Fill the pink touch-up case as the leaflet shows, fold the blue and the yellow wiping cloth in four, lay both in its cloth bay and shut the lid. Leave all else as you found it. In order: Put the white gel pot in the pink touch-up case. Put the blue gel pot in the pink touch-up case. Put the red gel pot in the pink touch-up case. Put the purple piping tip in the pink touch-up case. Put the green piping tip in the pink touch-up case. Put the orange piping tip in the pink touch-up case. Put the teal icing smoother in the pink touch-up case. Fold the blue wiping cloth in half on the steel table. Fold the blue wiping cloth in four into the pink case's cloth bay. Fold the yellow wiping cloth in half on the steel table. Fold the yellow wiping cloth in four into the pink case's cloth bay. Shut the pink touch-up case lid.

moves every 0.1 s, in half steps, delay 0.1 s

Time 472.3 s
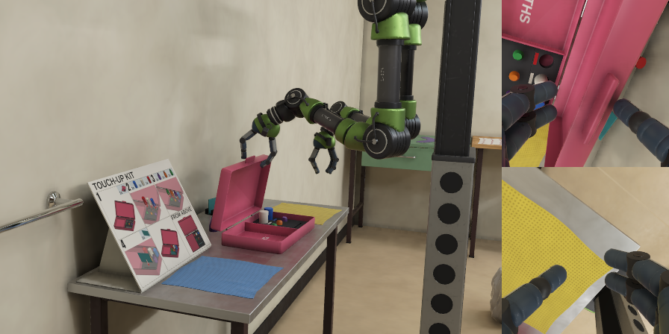C510 R573606845500600500593500536033t500475645i512525647m488525647e630554775 L504579741469594513406467512050t500534645i512467647m488467647e595554671

L506462434506462494500
L514494395507438489500
L520522369508424486500
L522538356510418485500
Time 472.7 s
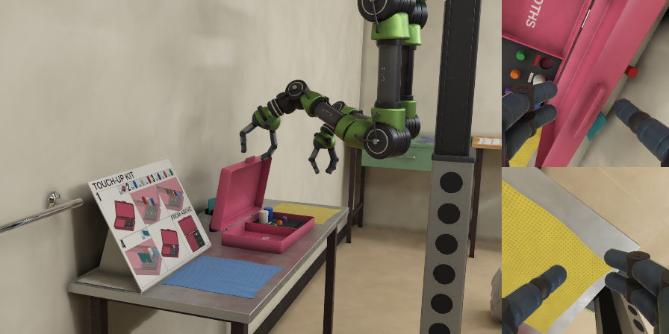C510 R573606845500600500593500536033t500475645i512525647m488525647e630554775 L504575732470595510405470493050t500534645i512467647m488467647e597554669

L523546351510414485500
L522548349508414486500
L522550349508414486500
L522550349508414486500
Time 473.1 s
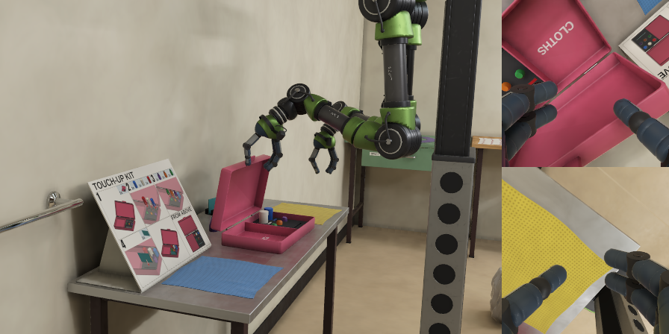C510 R573606845500600500593500536033t500475645i512525647m488525647e630554775 L508581709475597503415479451050t500534645i512467647m488467647e604553666

L524550348508412486500
L524550348508412486500
L524552348507414484500
L526552347507414484500
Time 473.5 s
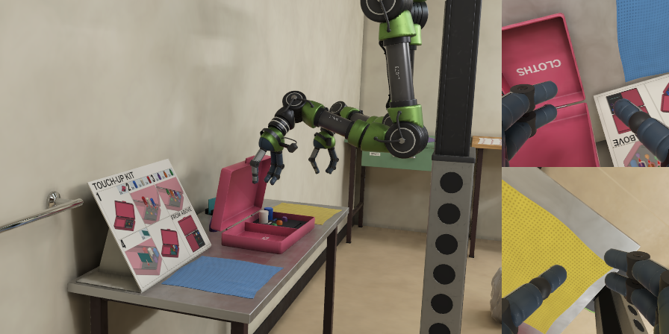C510 R573606845500600500593500536033t500475645i512525647m488525647e630554775 L511589686482598499445489417050t500534645i512467647m488467647e609552668

L523552346507414484500
L523552346507414484500
L523550346508414486500
L523550346508414486500
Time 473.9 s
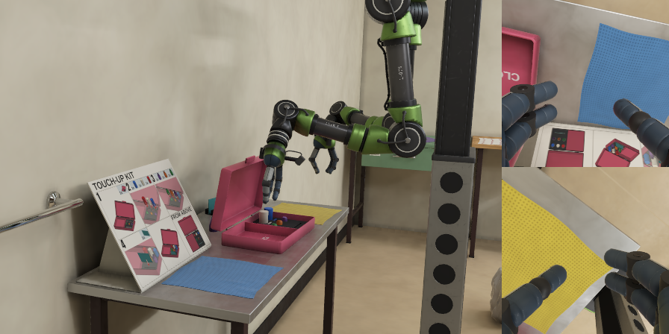C510 R573606845500600500593500536033t500475645i512525647m488525647e630554775 L515597663491600498486496401050t500534645i512467647m488467647e607553675

L525550345508414486500
L521542371506428487500
L515528413504452491500
hold
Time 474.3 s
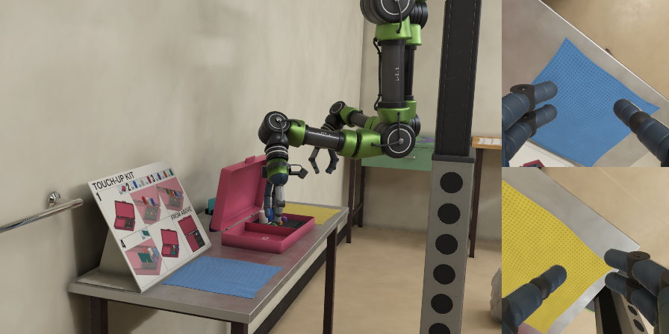C510 R573606845500600500593500536033t500475645i512525647m488525647e630554775 L518604642498600501528501404050t500534645i512467647m488467647e597554677

hold
L503500494499496498500
hold
hold
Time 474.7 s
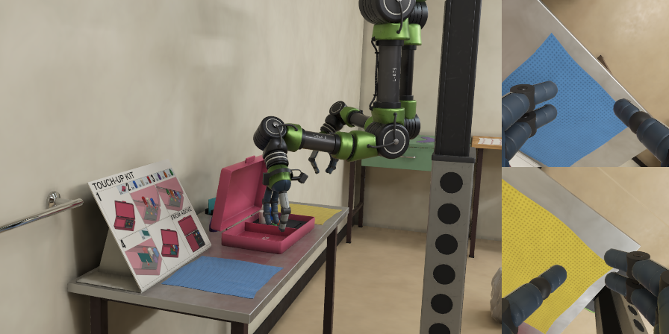C510 R573606845500600500593500536033t500475645i512525647m488525647e630554775 L519606638500600501534501406050t500534645i512467647m488467647e596554677

L502500499
hold
hold
L502500499
hold
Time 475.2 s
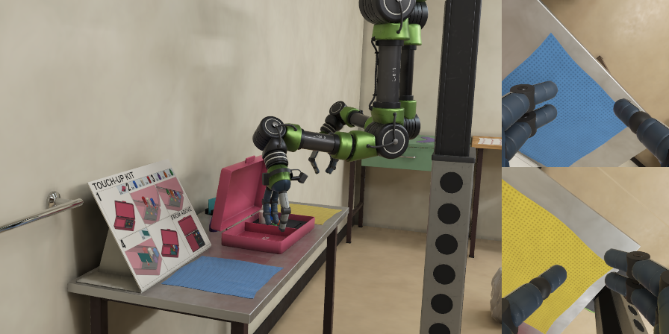C510 R573606845500600500593500536033t500475645i512525647m488525647e630554775 L519606638500600501535501406050t500534645i512467647m488467647e596554677

L500500500
hold
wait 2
B500501500
B503507500
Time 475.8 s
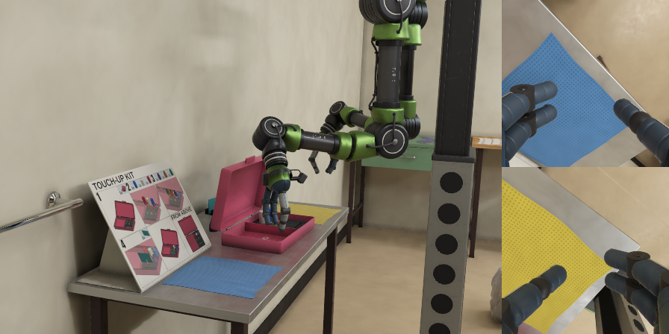C510 R573606845500600500593500536033t500475645i512525647m488525647e630554775 L519606638500600501535501406050t500534645i512467647m488467647e595554677

B508519499
B514533499
B519544499
B523552499
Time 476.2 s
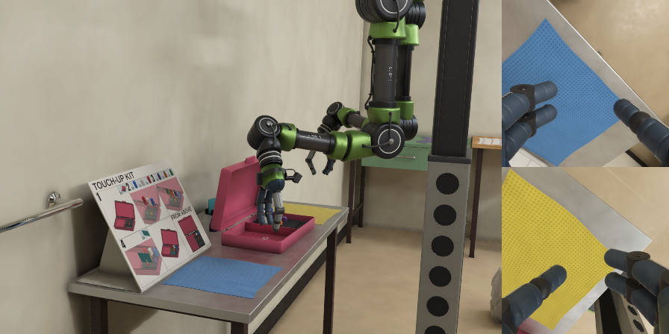C510 R565607836499600499594501535033t500475645i512525647m488525647e622554766 L511605630500600500534500406050t500534645i512467647m488467647e586554667

B525556498
B524556498
B522551498
B518543499
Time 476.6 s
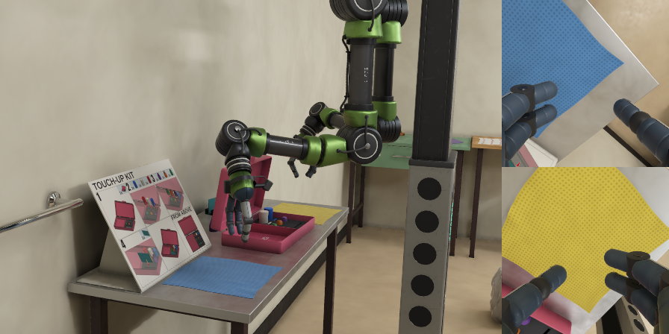C510 R547606817500600500594500535033t500475645i512525647m488525647e605554748 L491606610501600501534501406050t500534645i512467647m488467647e569554649

B513532499
B508518499
hold
hold
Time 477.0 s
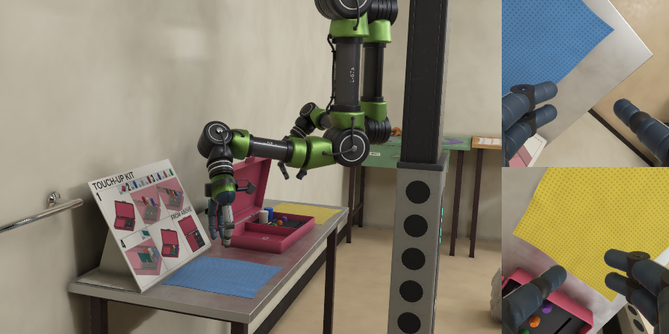C510 R541606810500600500594500535033t500475645i512525647m488525647e598554740 L484606604501600501534501406050t500534645i512467647m488467647e563554642

L506496506
hold
hold
hold
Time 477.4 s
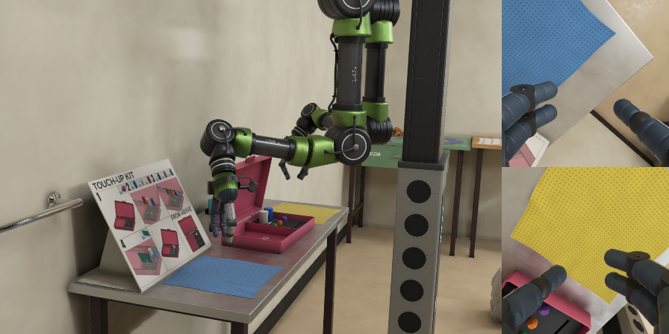C510 R542607811500600500594500535033t500475645i512525647m488525647e598554741 L486605605500600500534500406050t500534645i512467647m488467647e562554643

hold
hold
hold
hold
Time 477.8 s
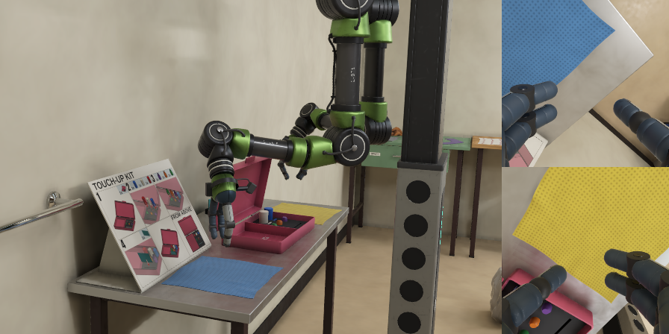C510 R541606810500600500594500535033t500475645i512525647m488525647e598554741 L485606604500600501534501406050t500534645i512467647m488467647e562554642

R457506514510464506500t500492500i500507500m500508500 L503498501
R410510525519428509500t500490500i500509500m500509500
R368514531530398512500t500492500m500508500
R349514528535386512500
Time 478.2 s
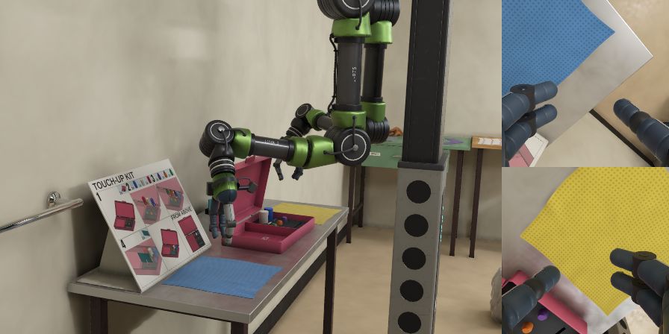C510 R531608814496600507581499559049t500466645i512532647m488532647e594554747 L485606604500600501534501406050t500534645i512467647m488467647e562554642

R341514517538382510500
R337512503539380507500
R340514484540380505500
R345514465541380504500
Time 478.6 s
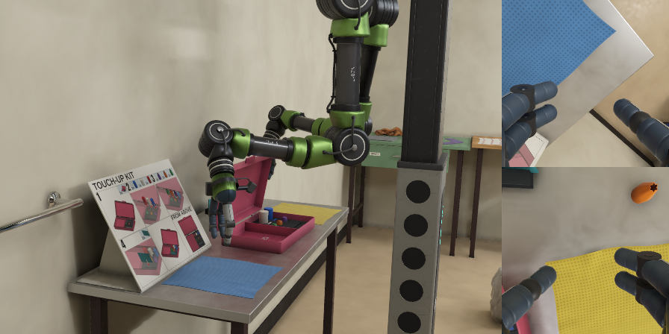C510 R506610816483596521531485594051t500465645i512534647m488534647e582552759 L485606605500600501534500406050t500534645i512467647m488467647e562554643

R354520444540380502500
R364524426540380502500
R378530407538380501500
R391534392535378500500
